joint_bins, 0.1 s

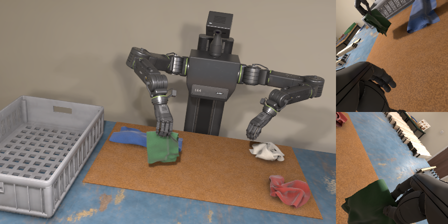R joints 110 35 -112 70 108 -50 1, 667 -175 171, 0 0 -100, 86 51 0, 0, tips 14 38 103, 18 51 105, 2 45 106, -11 43 102, -24 44 92. L joints 103 74 -103 124 93 -50 -1, 445 211 107, 0 0 -100, -64 77 0, 41, tips 13 -13 105, 18 -65 105, 4 -66 105, -10 -66 102, -23 -68 92. Torso joints 620. Base. Camera 1856 -92 807, -91 -6 -41, -11 99 10

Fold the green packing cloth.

129 129 124 124 129 129 131 0 128 128 128 128 128 128 128 128 128 128 128 128 128 128 128 128 128 128 128 128 128 128 128 128 128 128 128 128 128 128 128 128 128 128 128 128 128 128 128 128 128 128
